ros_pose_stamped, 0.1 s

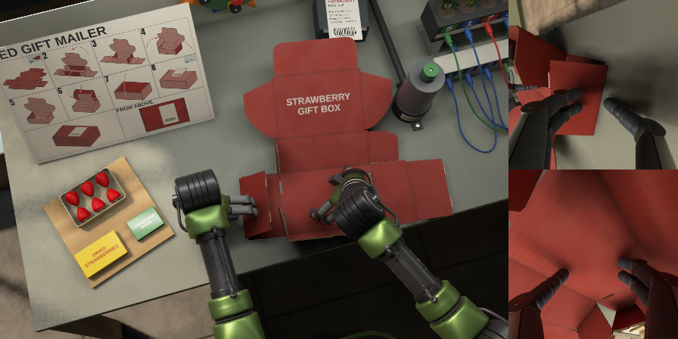R 529 -38 822, 19 25 -95, -71 70 4, 70, tips 0 -44 145, 12 43 146, -12 43 146. L 544 156 829, -6 -59 -80, 8 80 -59, 30, tips 0 24 145, 12 -25 147, -12 -22 147. Base. Camera 231 211 2168, 29 -8 -95, -27 -96 0
right_pose: {position: {x: 0.5289, y: -0.0376, z: 0.8215}, orientation: {x: -0.380, y: 0.912, z: 0.079, w: 0.135}}
right_gripper: {position: 0.0698}
right_thumb: {thumb_x: 0.0000, thumb_y: -0.0440, thumb_z: 0.1452}
right_index: {index_x: 0.0115, index_y: 0.0427, index_z: 0.1463}
right_middle: {middle_x: -0.0115, middle_y: 0.0432, middle_z: 0.1464}
left_pose: {position: {x: 0.5440, y: 0.1558, z: 0.8287}, orientation: {x: -0.046, y: -0.949, z: 0.312, w: 0.015}}
left_gripper: {position: 0.0303}
left_thumb: {thumb_x: 0.0000, thumb_y: 0.0237, thumb_z: 0.1454}
left_index: {index_x: 0.0115, index_y: -0.0248, index_z: 0.1465}
left_middle: {middle_x: -0.0115, middle_y: -0.0225, middle_z: 0.1470}
base: {forward: 0.0000, left: 0.0000, turn_left: 0.000}

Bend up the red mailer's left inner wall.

right_pose: {position: {x: 0.5279, y: -0.0379, z: 0.8116}, orientation: {x: -0.379, y: 0.912, z: 0.082, w: 0.133}}
right_gripper: {position: 0.0787}
right_thumb: {thumb_x: 0.0000, thumb_y: -0.0497, thumb_z: 0.1454}
right_index: {index_x: 0.0115, index_y: 0.0485, index_z: 0.1470}
right_middle: {middle_x: -0.0115, middle_y: 0.0425, middle_z: 0.1464}
left_pose: {position: {x: 0.5443, y: 0.1539, z: 0.8268}, orientation: {x: -0.043, y: -0.949, z: 0.312, w: 0.017}}
left_gripper: {position: 0.0306}
left_thumb: {thumb_x: 0.0000, thumb_y: 0.0244, thumb_z: 0.1456}
left_index: {index_x: 0.0115, index_y: -0.0233, index_z: 0.1465}
left_middle: {middle_x: -0.0115, middle_y: -0.0226, middle_z: 0.1469}
base: {forward: -0.0001, left: 0.0000, turn_left: 0.000}
